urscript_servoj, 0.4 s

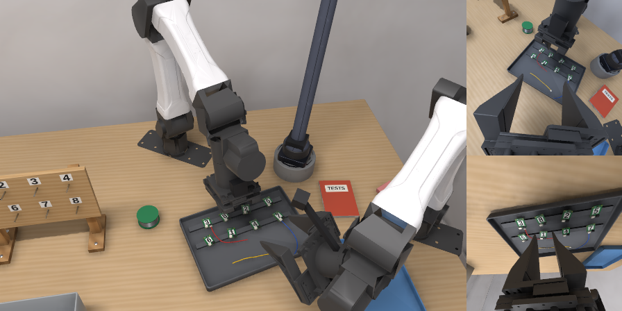R joints 55 -4 123 46 92 5, 214 -81 56, 17 20 -96, -76 64 0, 29. L joints 17 9 112 61 38 86, 293 61 149, -25 -75 -61, -94 33 -2, 75. Camera 732 169 795, -64 -29 -71, -41 91 0
servoj([0.9615, -0.0714, 2.1423, 0.8016, 1.5981, 0.0870]) # right
rq_move(157) # right
servoj([0.2939, 0.1527, 1.9571, 1.0714, 0.6562, 1.4971]) # left
rq_move(0) # left

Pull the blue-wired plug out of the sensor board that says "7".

servoj([1.2059, 0.1278, 1.9431, 0.8217, 1.6166, 0.1701]) # right
rq_move(158) # right
